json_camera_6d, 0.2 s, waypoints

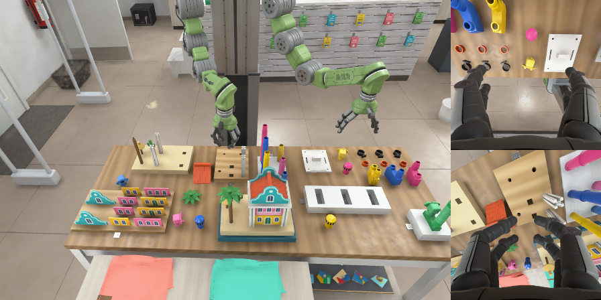R 3 -33 1210, 3 73 68, 93 23 -28, 27, tips 19 -21 147, 18 22 146, -18 22 146, -18 -22 146. L 563 -95 1225, 4 73 68, -100 -1 8, 126, tips 18 74 147, 18 -74 147, -18 -74 147, -18 74 147. Base. Camera 986, -4 -73 -68
{"right": {"position": [0.003, -0.033, 1.210], "rotation": [0.363, -0.644, 0.673, 0.931, 0.226, -0.285], "gripper": 0.027, "thumb": [0.019, -0.021, 0.147], "index": [0.018, 0.022, 0.146], "middle": [-0.018, 0.022, 0.146], "ring": [-0.018, -0.022, 0.146]}, "left": {"position": [0.563, -0.095, 1.225], "rotation": [-0.065, 0.679, -0.731, -0.997, -0.013, 0.077], "gripper": 0.126, "thumb": [0.018, 0.074, 0.147], "index": [0.018, -0.074, 0.147], "middle": [-0.018, -0.074, 0.147], "ring": [-0.018, 0.074, 0.147]}, "base": [0.000, 0.000, 0.000]}

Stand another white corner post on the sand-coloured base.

{"right": {"position": [0.058, -0.026, 1.208], "rotation": [0.153, -0.674, 0.723, 0.987, 0.071, -0.143], "gripper": 0.027, "thumb": [0.019, -0.021, 0.147], "index": [0.018, 0.023, 0.146], "middle": [-0.018, 0.022, 0.146], "ring": [-0.018, -0.022, 0.146]}, "left": {"position": [0.563, -0.095, 1.225], "rotation": [-0.065, 0.679, -0.731, -0.997, -0.013, 0.077], "gripper": 0.126, "thumb": [0.018, 0.074, 0.147], "index": [0.018, -0.074, 0.147], "middle": [-0.018, -0.074, 0.147], "ring": [-0.018, 0.074, 0.147]}, "base": [0.000, 0.000, 0.000]}
